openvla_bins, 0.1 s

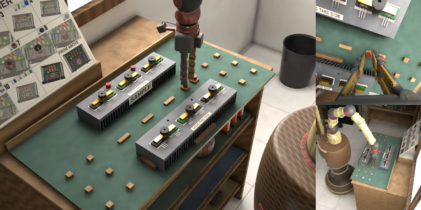R 90 -92 1335, 2 75 66, 34 -63 70, 22. Base. Camera 890, -2 -74 -67

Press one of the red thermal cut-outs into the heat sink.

128 129 130 128 128 128 42 128 128 128
